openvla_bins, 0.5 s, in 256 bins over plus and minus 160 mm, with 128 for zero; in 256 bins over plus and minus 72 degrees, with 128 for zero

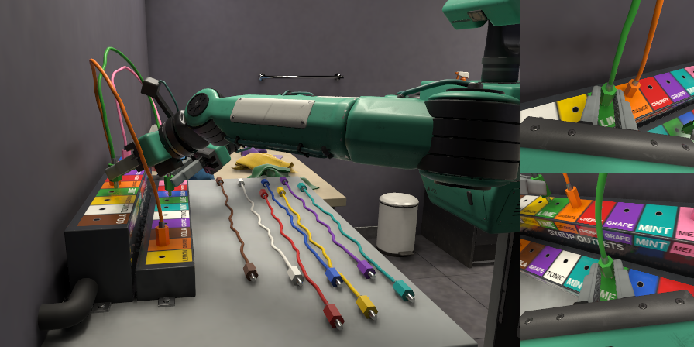R -187 12 970, -69 59 -42, -62 -19 76, 20. L -247 -6 780, -84 39 38, 31 -23 92, 19. Base. Camera 335, 0 -97 -23

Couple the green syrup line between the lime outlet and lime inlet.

123 130 126 128 128 128 0 121 128 131 128 128 128 1 128 128 128
